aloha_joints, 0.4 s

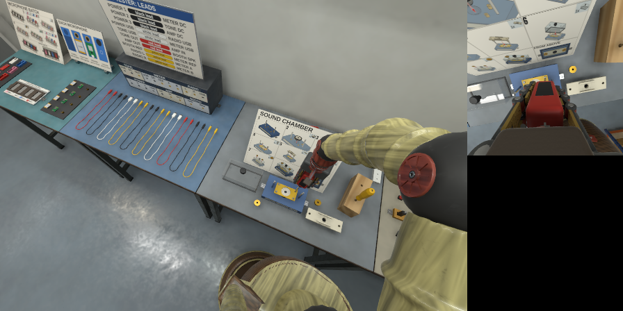R joints -25 5 41 103 0 30 21, 455 194 179, 1 0 -100, 7 -100 0, 41. Torso joints 314. Base. Camera 29 234 986, 38 29 -88, 61 -79 0
[-0.428, 0.093, 0.714, 1.796, -0.002, 0.524, 0.362, 0.31, 0.314, 0.000, 0.000, 0.000]

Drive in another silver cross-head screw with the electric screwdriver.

[-0.444, 0.081, 0.698, 1.797, -0.005, 0.558, 0.380, 0.24, 0.314, 0.000, 0.000, 0.000]
